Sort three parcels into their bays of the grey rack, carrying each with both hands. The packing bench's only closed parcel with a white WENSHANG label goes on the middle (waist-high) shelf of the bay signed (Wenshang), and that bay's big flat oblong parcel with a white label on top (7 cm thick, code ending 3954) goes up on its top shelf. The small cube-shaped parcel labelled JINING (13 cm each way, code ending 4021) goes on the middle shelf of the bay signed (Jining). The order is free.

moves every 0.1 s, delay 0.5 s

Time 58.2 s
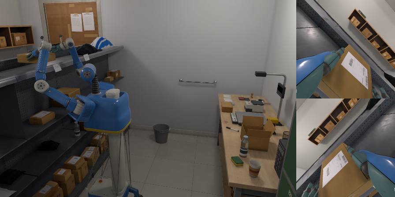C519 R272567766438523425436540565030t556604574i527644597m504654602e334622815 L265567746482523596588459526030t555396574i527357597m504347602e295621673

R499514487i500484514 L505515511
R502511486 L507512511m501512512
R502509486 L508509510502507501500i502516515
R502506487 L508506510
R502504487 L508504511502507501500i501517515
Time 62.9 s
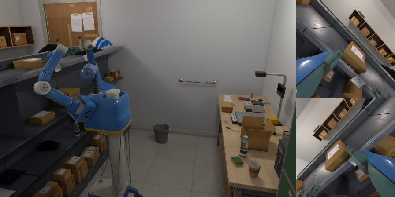C519 R315571765444521420430540559030t556604574i527644597m504653602e359618835 L305570726486521597589460522030t555396574i527356597m504347602e310615642

B455471503
B458473503
B466479502
R493501499 B480488501
B492494500
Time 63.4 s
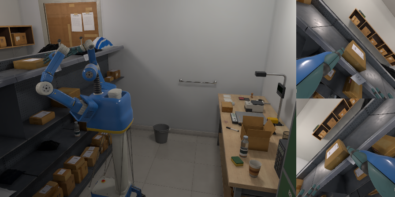C519 R321571765445522419430540559030t556604574i527644597m504653602e365618837 L311571727486521597589459522030t555396574i527356597m504347602e317615644

B500492497
B501483494
B500470490
B500459487
B499449484
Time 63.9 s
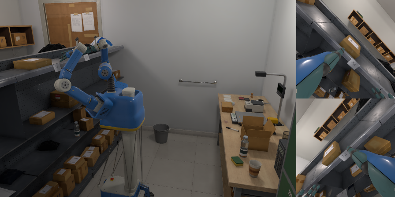C519 R348570776445520419429539558030t556604574i527644597m504653602e386618844 L338570738485522596589461523030t555396574i527356597m504347602e339615650

B498443482
B497438481
B498435479
B498432478
B497433478
